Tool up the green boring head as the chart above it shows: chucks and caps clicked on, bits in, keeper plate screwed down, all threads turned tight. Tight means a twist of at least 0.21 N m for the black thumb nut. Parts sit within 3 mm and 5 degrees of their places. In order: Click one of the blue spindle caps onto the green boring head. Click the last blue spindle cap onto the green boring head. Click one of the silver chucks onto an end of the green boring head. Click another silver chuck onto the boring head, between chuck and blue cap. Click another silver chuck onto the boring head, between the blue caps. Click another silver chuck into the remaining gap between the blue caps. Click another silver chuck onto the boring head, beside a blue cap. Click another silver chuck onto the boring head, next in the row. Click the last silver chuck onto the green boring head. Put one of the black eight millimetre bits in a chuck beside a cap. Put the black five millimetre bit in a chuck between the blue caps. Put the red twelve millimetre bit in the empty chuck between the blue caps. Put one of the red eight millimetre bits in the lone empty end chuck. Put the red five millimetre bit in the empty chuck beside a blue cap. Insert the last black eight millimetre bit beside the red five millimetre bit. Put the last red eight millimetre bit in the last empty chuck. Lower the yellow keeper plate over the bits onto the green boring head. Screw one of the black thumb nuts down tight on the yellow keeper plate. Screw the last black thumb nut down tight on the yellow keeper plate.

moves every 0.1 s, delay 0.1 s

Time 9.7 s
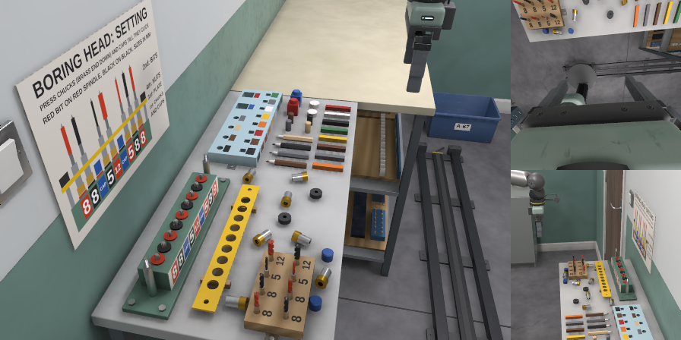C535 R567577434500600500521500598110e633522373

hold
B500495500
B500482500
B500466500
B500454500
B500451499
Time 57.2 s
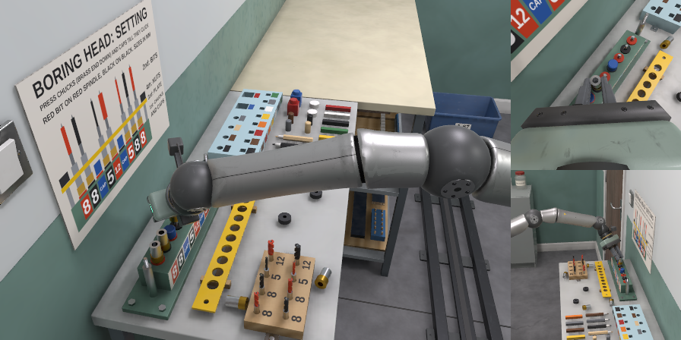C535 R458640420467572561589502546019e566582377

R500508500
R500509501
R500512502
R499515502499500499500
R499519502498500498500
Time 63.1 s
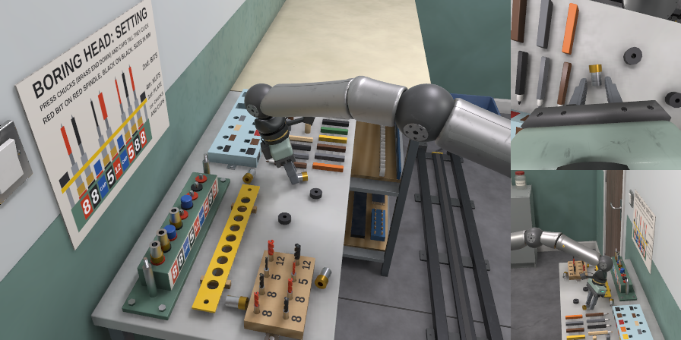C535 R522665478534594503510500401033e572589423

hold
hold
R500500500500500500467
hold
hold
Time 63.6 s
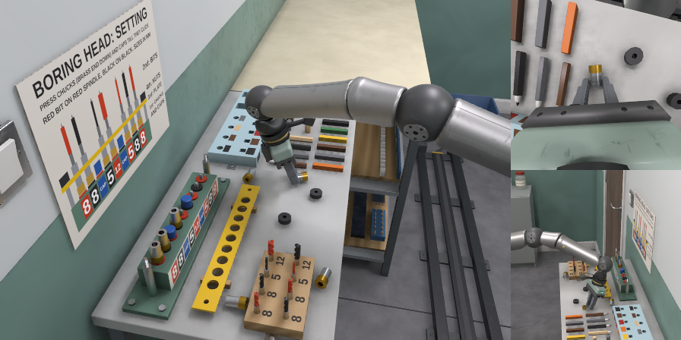C535 R522666478534594503510500401019e572589423

hold
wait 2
R499492499499500501500
R495483496497499503500
R485474488492496508500
R473469479487493514500
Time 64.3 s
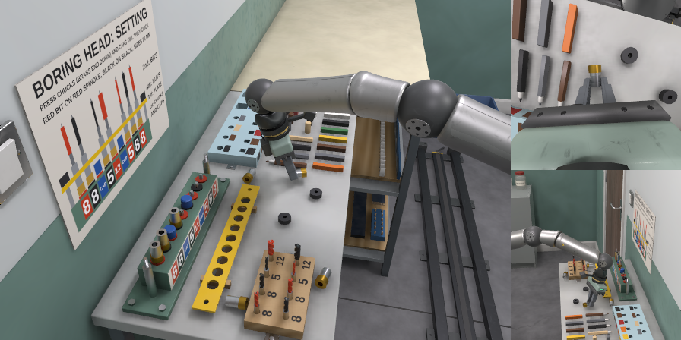C535 R520661476531595500512497401019e573587423

R463468471482491522500
R456470465478489527500
R452472462478488530500
R450474461479488532500
R451476461481489533500
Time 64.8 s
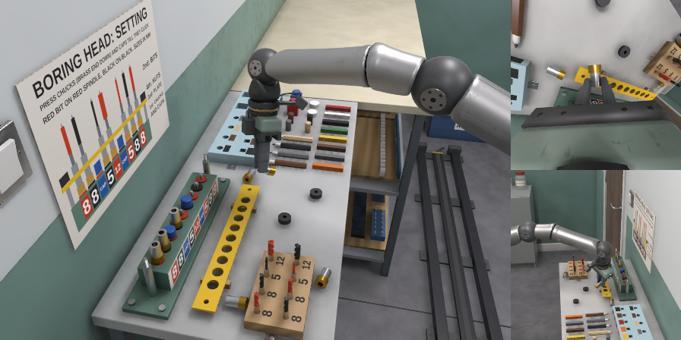C535 R495643456485592464542473413019e580578429

R451481462482490534500
R450485462483491535500e507510517
R451488462484492536500e503518517
R453492463486494536500
R456495465487496533500
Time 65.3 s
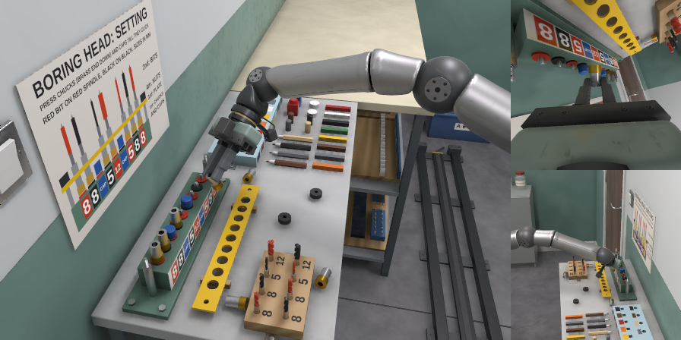C535 R472635437448557437568484429019e582581435

R467501475490498526500
R478507484494499518500
R489509492497500510500
R496509496
R500505500
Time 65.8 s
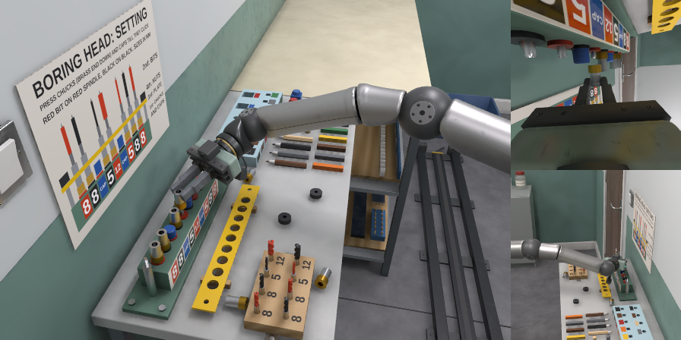C535 R459637427435527429574500432019e578597437

hold
hold
hold
R500501500
R500502500
R500505500
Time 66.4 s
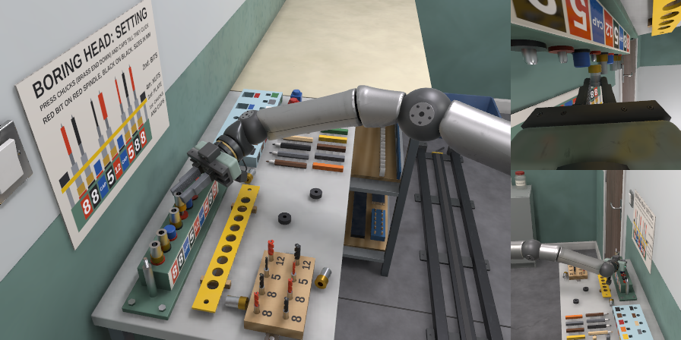C535 R459638427435527429574500432019e578598437

R500507500
R500508500
R499508500
R499510500
R499512499501500499500
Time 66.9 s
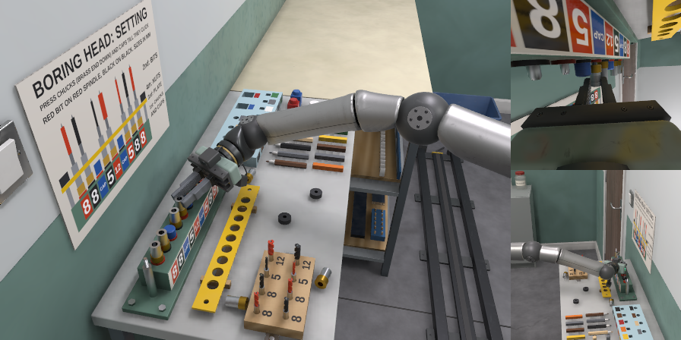C535 R458642427435527429574500432019e578600437

R499513499502500498500
R499516499
hold
hold
R499509499
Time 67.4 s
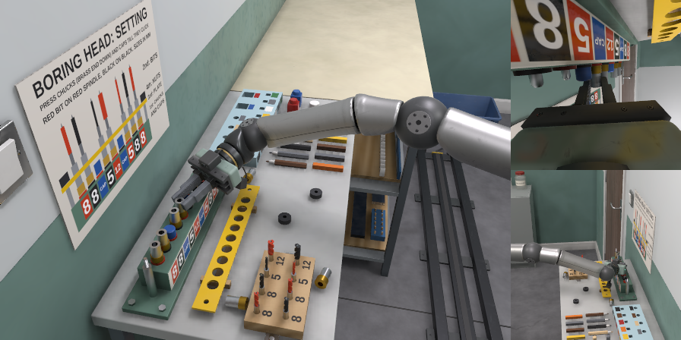C535 R459643427435527429574501432019e577602437

R499504500501500498500
R499503500
hold
hold
R500500500500500500500
R500498500
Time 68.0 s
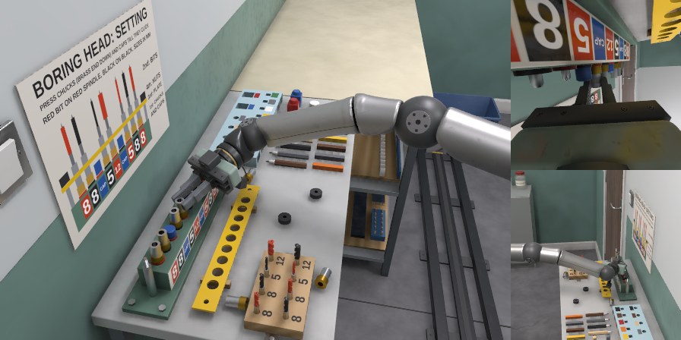C535 R459643427435527429574500433019e577602437

hold
R500497500
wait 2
R500497500500500500510
R500497500500500500505
hold
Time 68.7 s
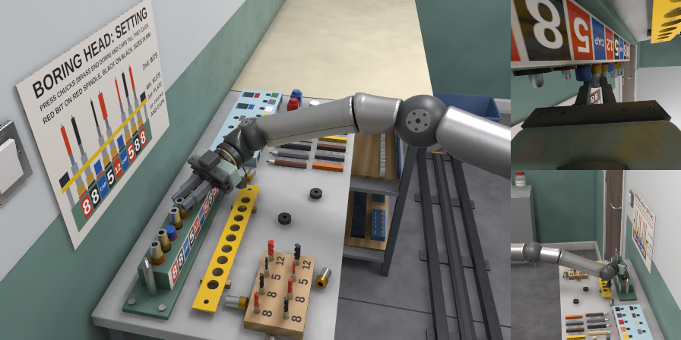C535 R458642427435527429574500433029e578601437

hold
hold
hold
hold
hold
R503497504
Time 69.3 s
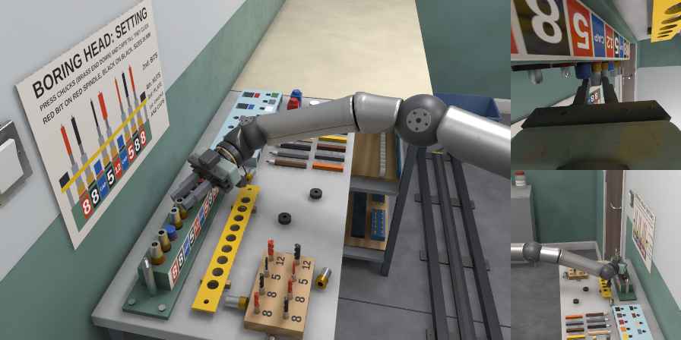C535 R458642427435528429574500433024e578601437

R507494507
R513491508
R519492505501499499503
R529498498504498498500
R538505489506497497500
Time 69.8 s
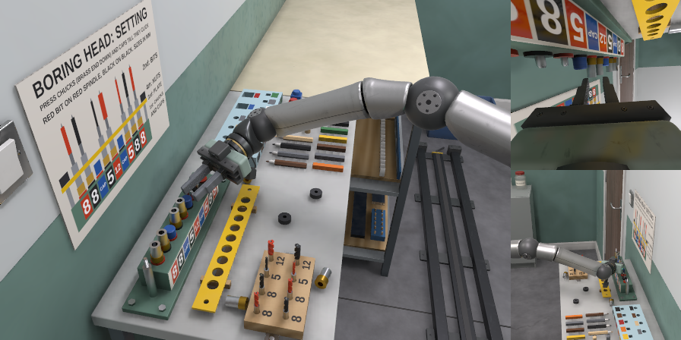C535 R467639429436530429575501433027e584589442

R546509482507495495500
R552512480507494494500
R554513479508494495500
R555513480508494495500
R555513479507493494500
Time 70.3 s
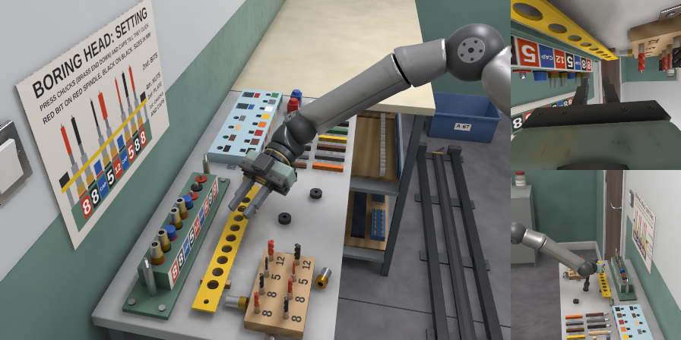C535 R492645420445544429580503440027e596570444

R555513479507493494500
R554513479507493494500
R554512480507493494500
R551512481506493495500
R546511482505493495500
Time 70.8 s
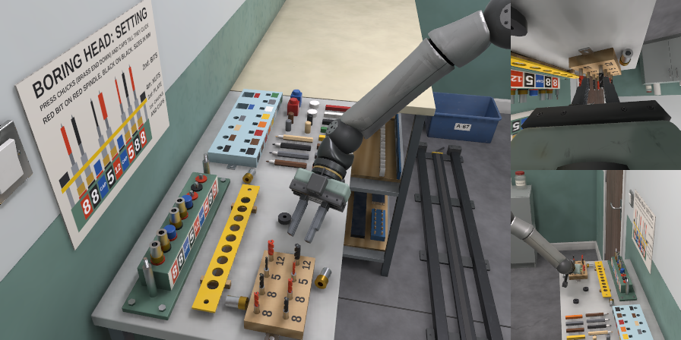C535 R525652408460559430587502451027e609551439

R533510486504495496500
R520509490503497498500
R509508493
R502505496500499499500
R499503498
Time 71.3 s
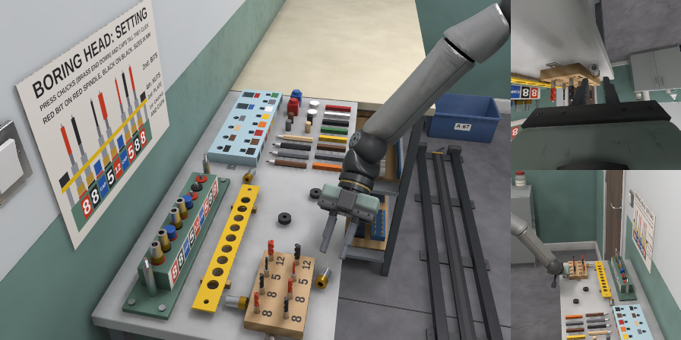C535 R535657403466563431590500456027e611548437

hold
hold
hold
R498504497
R496508494
R494512492
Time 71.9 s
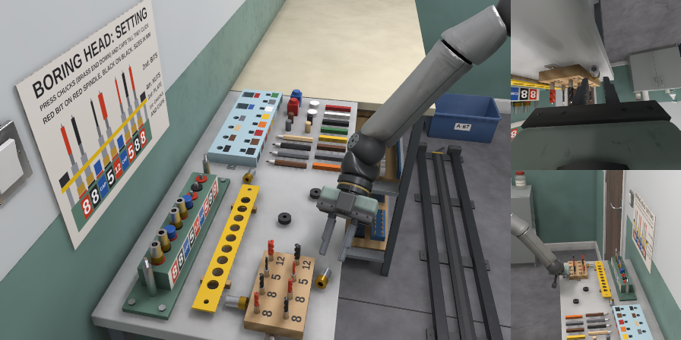C535 R535658402466563431590500456027e609550437

R495515491e492512507
R496512493e494510506
R498508496e496506503
R499504497e498503501
Re499501501
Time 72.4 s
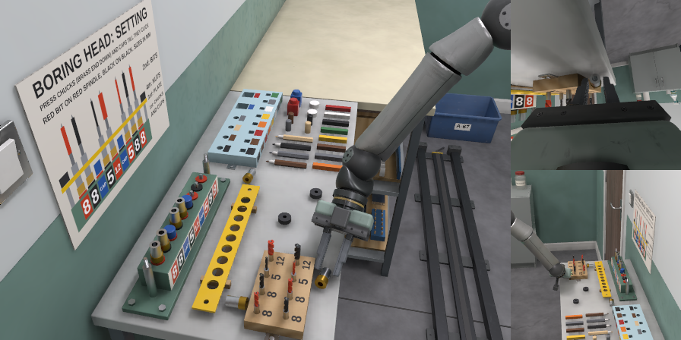C535 R533664399466563431590500456027e607554439

hold
R500500500500500500473
hold
hold
hold
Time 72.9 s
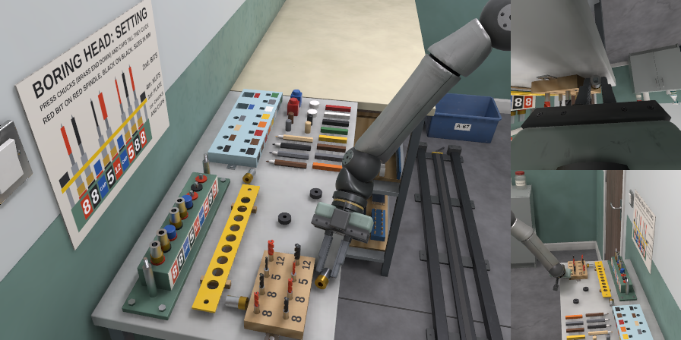C535 R533664398466563431590500456019e606554439

hold
hold
R501490500501499501500
R500479502504499502500
R496468507510497504500
R491461512517495506500
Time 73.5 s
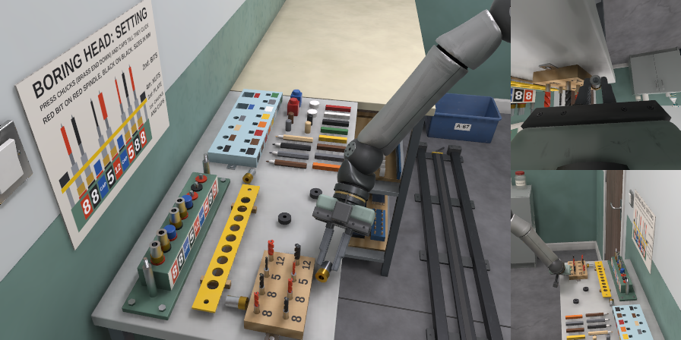C535 R532656400465567435591506458019e610547434

R484457518525492509500
R479457522531490510500
R474459524533489509500
R471462525533488508500
R467469527533488507500
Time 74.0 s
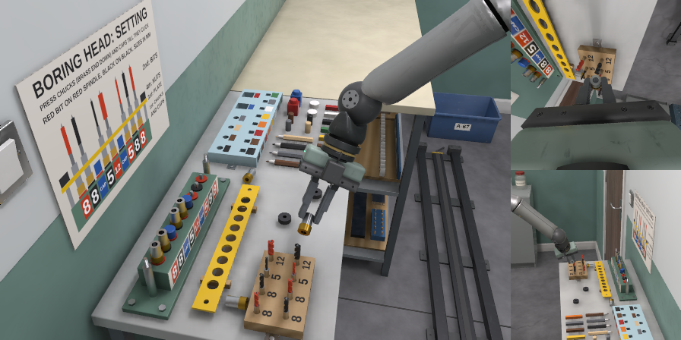C535 R522635410462586467592535485019e616533414

R461476529534487505500
R454485530535487503500
R448494531535487501500
R442503533534487499500
R437510534534488498500
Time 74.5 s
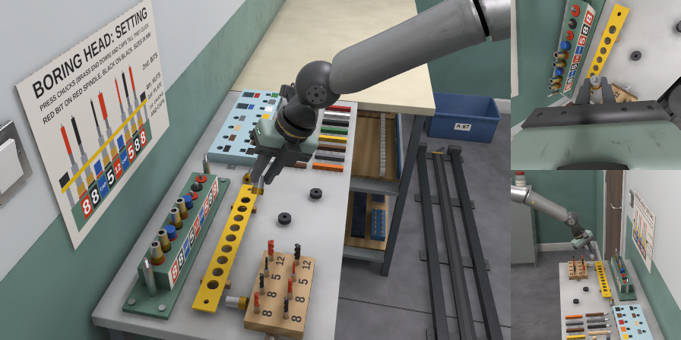C535 R494626428458589519587533537019e599538398

R436514534534489496500
R439516531532489495500
R450520525525492496500
R464523518517495497500
R480520510509497498500
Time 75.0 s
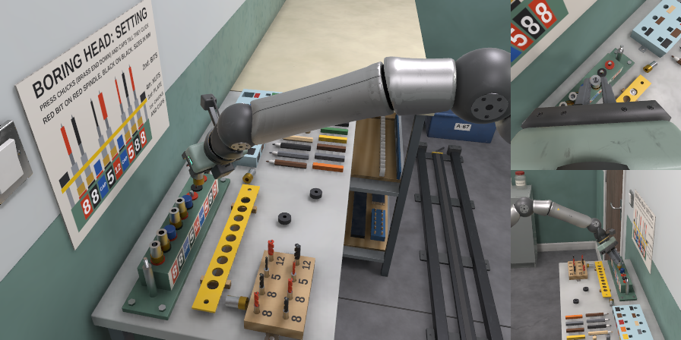C535 R467633442458574552580504560019e577561390

R492516505e491517504
R498509502e497507504
Re499502502
hold
hold
hold
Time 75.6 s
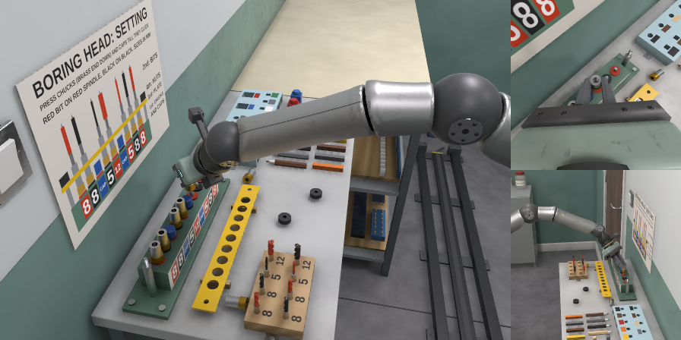C535 R463639444458572555579500561019e572570391

hold
R500502500501500499500
R501505499502500498500
R500507499
R500507500
R500508500
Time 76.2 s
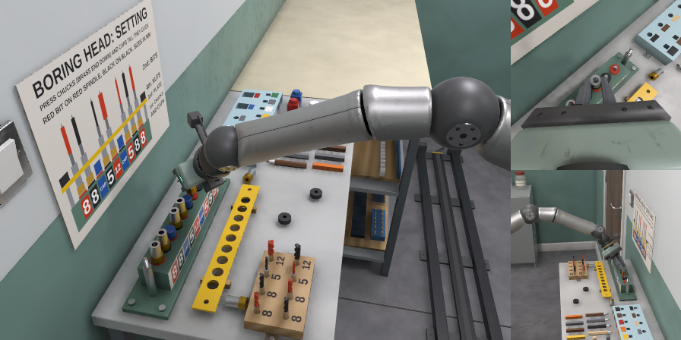C535 R463641443459572556579497561019e571571390

R500509500
R499512501499500499500
R499515502
R499519502498501498500
R499522502
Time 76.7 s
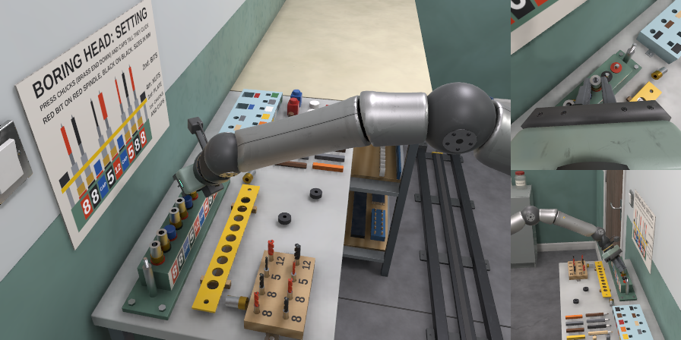C535 R463644443459572556579498561019e569573390

R498521503
R499516502499499497500
R500508501500499497500
R501502500500499498500
R501500499
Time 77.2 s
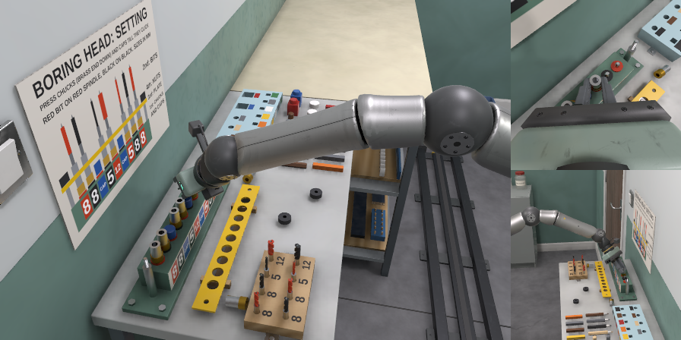C535 R462646444459572556579499561019e569574390

hold
hold
R501499499501500498500
R502498498501500499500
hold
R502497498
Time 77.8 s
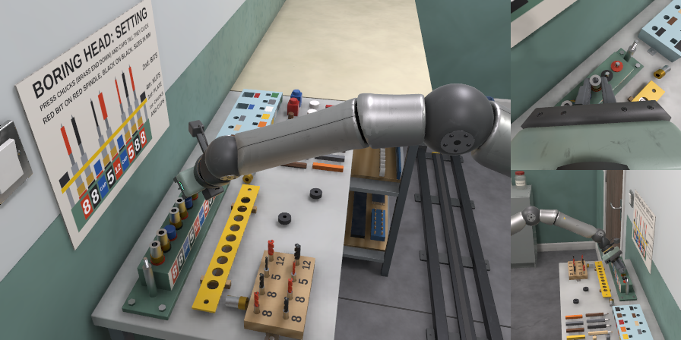C535 R462646444458572556579499561019e570573390

hold
hold
R502497498501500499510
R502497498501500499505
hold
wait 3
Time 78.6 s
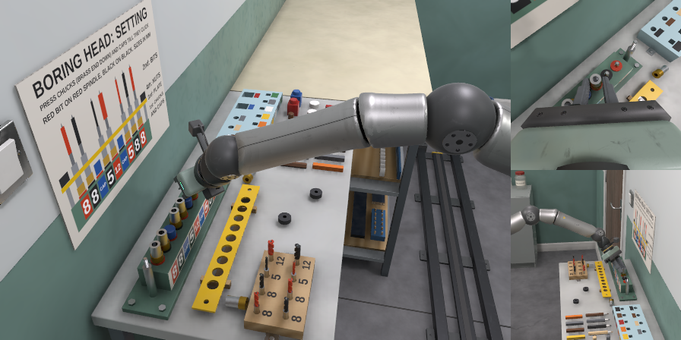C535 R463645443459572556579498561024e570573389

R502495497500499499500
R504489493501497497500
R506487488503492492500
R507489484504485485509
R508494482506478480500
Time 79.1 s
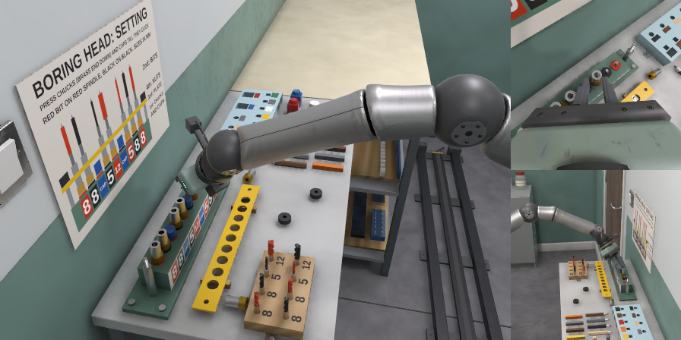C535 R465641439461574555573489568027e572569389

R508497481507474477500
R508500480507471475500
R507498480506470476500
R508498480505469477500
R508499479505468477500
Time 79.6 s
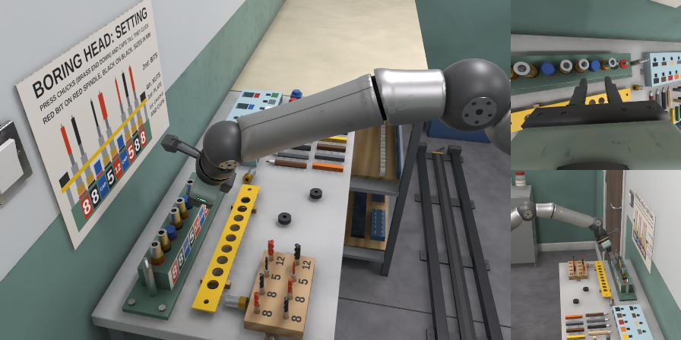C535 R470639427469584545510456589033e575565393

R507500480504467478500
R507500480503467479500
R508501481503467480500
R508502480502466481500
R508503480501465482500
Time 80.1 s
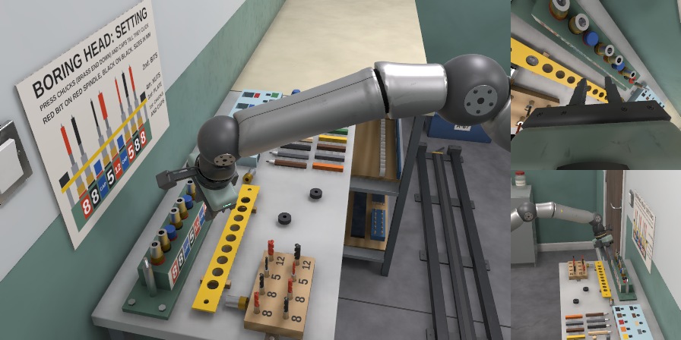C535 R474639416479592534440461570033e575565397

R508504480500464482500
R507505479500464483500
R507507480499464484500
R508508480498464485500
R508509480497464486500e497509508
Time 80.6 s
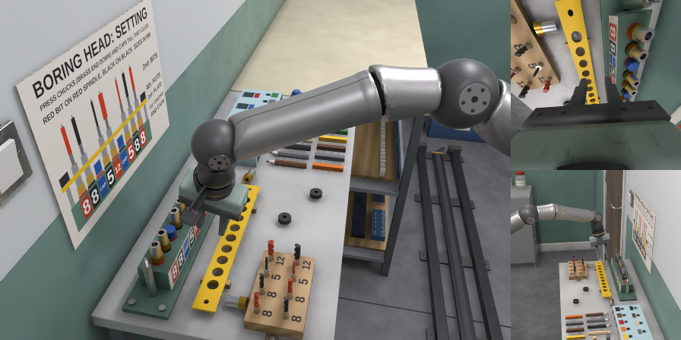C535 R479642405490597522402487512033e573569399

R508510480496463488500e497508508
R508511480496463489500e496509506
R507511479495463489500
R507512480494462490500
R508512480493462491500
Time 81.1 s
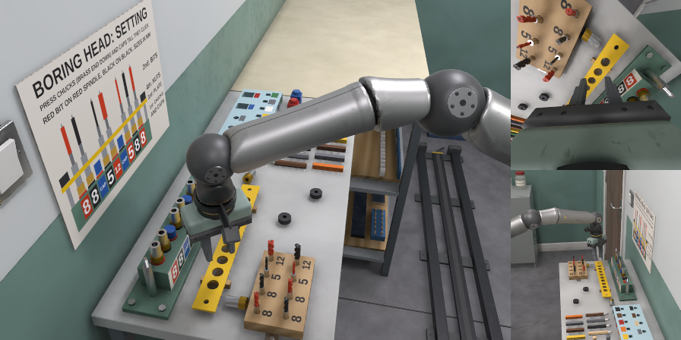C535 R482647395499599511413504451033e571573402

R508512479493462492500
R507511480492463493500
R507510482492466494500
R506510486493474496500
R504511490495483497500
